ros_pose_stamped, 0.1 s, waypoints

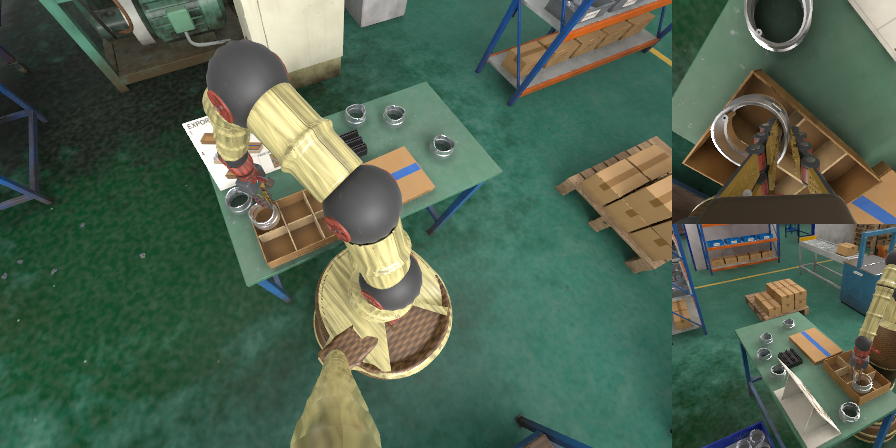R 549 70 141, -10 -7 -99, 50 -87 1, 15. Base. Camera 25 157 1020, 30 -25 -92, -62 -78 0
pose: {position: {x: 0.5493, y: 0.0700, z: 0.1408}, orientation: {x: 0.964, y: 0.258, z: -0.058, w: 0.019}}
gripper: {position: 0.0153}
base: {forward: 0.0000, left: 0.0000, turn_left: 0.000}

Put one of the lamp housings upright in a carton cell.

pose: {position: {x: 0.5522, y: 0.0711, z: 0.1329}, orientation: {x: 0.963, y: 0.264, z: -0.058, w: 0.015}}
gripper: {position: 0.0000}
